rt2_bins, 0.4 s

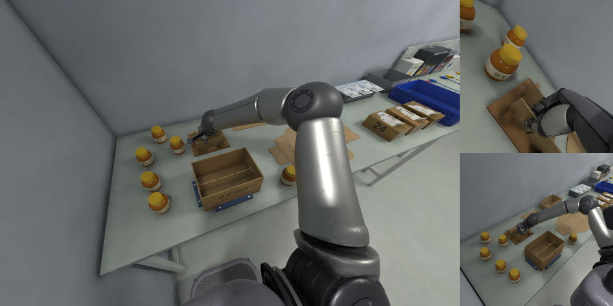R 609 -69 874, 0 0 -100, 99 14 0, 0, tips 13 33 104, 17 46 105, 4 44 103, -8 34 56. Base. Camera 125 -25 1355, 62 -20 -76, -31 -95 0

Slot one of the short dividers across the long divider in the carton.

0 127 128 182 128 128 131 254 128 128 128 128 128 128 128 128 128 128 128 128 128 128 128
